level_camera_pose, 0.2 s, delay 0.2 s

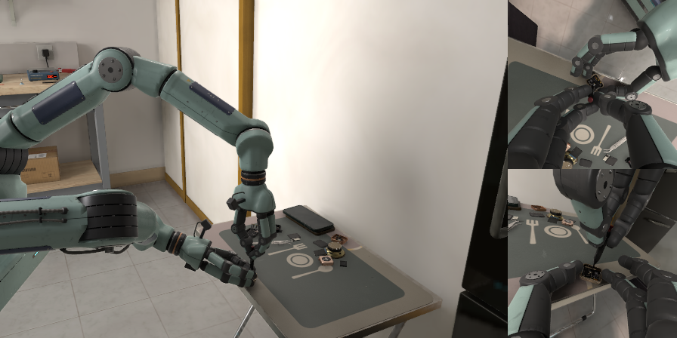R -7 644 1007, 93 34 -12, -4 -25 -97, 45, tips 0 -27 177, 15 54 178, -15 27 182. L 9 582 1012, 2 100 -7, -78 6 62, 0, tips 0 10 176, 15 -10 178, -15 1 174. Camera 668, 1 34 94, 100 -2 0
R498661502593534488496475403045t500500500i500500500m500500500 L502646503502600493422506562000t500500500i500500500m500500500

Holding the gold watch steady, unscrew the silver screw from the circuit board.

R498661502593534488496475403031t500508498m500488497 L501646503506600496400506494000t500481491i500526486m500511494
